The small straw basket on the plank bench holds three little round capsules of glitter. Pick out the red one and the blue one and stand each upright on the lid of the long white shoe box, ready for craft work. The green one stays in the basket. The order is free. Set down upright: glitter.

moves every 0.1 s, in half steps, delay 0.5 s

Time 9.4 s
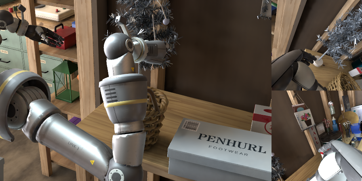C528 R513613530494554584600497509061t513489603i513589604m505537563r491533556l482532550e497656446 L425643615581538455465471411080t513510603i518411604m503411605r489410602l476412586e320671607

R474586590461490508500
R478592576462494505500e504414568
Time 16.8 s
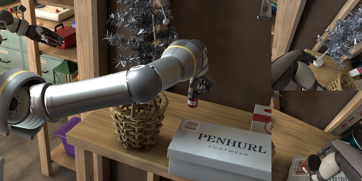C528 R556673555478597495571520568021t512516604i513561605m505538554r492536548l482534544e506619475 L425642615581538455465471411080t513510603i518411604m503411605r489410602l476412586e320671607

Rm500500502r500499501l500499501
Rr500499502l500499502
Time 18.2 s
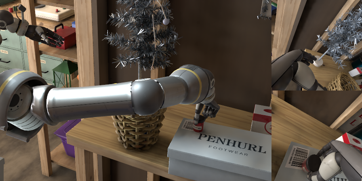C528 R559690552479598493567519572024t512514604i512563605m505537554r492535548l481534544e508625476 L424642615581538455465471411080t513510603i518411604m503411605r489410602l476412586e320671607

Rm500500504r500500502
R500496500
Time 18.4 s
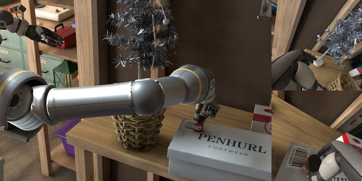C528 R559690552479598493567519572027t512511604i512565605m505537555r492535548l481534544e508625476 L424642615581538455465471411080t513510603i518411604m503411605r489410602l476412586e320671607

R500474500l500500501
R496448503502498498500r500500502l500500501
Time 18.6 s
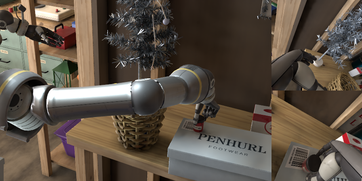C528 R559690552479598493567519572032t512508604i512569605m505536558r492534551l481534545e508625476 L424642615581538455465471411080t513510603i518411604m503411605r489410602l476412586e320671607

R477422509506490487500l500500501
R454410517509478477500l500500501
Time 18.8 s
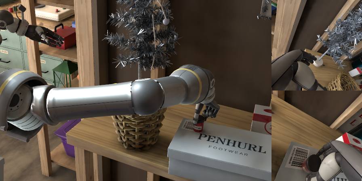C528 R559689552479598493567519572033t513508604i512570605m505536562r492534552l482533548e508625476 L424642615581538455465471411080t513510603i518411604m503411605r489410602l476412586e320671607

R437418523510462470500r500500501l500500501e491514447
R429438528508448471500l500500501
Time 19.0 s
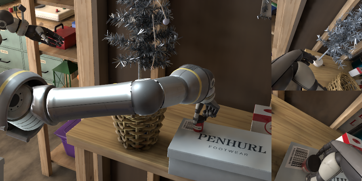C528 R559686552479598493567519572033t513508604i512570605m505536562r492534553l482533548e508624476 L425643615581538455465471411080t513510603i518411604m503411605r489410602l476412586e320671607

R437466527501440480500
R447486524494434489500
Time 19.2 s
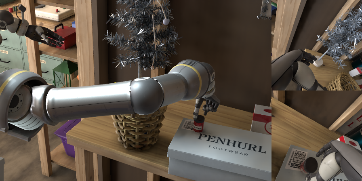C528 R556677553486599495564513576033t513508604i512570605m505536562r492534554l482533549e507623472 L425642615581538455465471411080t513510603i518411604m503411605r489410602l476412586e320671607

R453498523491432493500
R454502521489432495500
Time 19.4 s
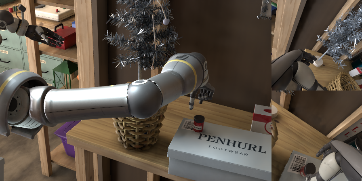C528 R551670555495600497556505583033t513508604i512570605m505536562r492534555l482533549e506624467 L424642615581538455464471411080t513510603i518411604m503411605r489410602l476412586e320671607

R454500521487434494500
R456500520487434494500
